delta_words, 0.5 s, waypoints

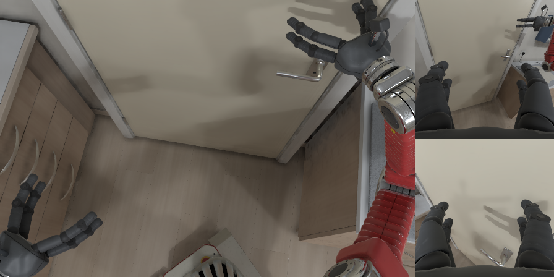R 232 591 441, -41 22 88, 90 -4 43, 126, tips 18 -74 147, 18 74 147, -18 74 147, -18 -74 147. L -272 700 99, 52 16 84, 85 -15 -50, 126, tips 18 74 147, 18 -74 147, -18 -74 147, -18 74 147. Camera 1915, 1 95 31, 100 -1 0

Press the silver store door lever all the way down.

R down 1 L up 56
